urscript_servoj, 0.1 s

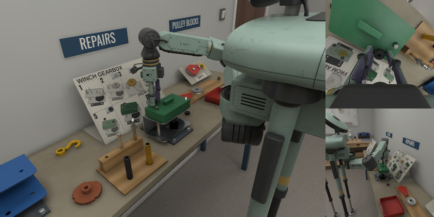R joints 64 107 -64 117 -62 103 28, 602 -8 165, 0 0 -100, -52 85 0, 36. Torso joints 571. Base. Camera 29 531 536, 62 -63 -47, -73 -68 -5
servoj([1.1225, 1.8694, -1.1218, 2.0417, -1.0877, 1.8057, 0.4972])
rq_move(178)
set_torso([0.571])
set_base([0.000, 0.000, 0.0000])

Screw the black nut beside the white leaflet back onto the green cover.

servoj([1.1114, 1.8580, -1.1191, 2.0420, -1.0992, 1.8221, 0.0181])
set_torso([0.572])
set_base([0.000, 0.000, -0.0001])
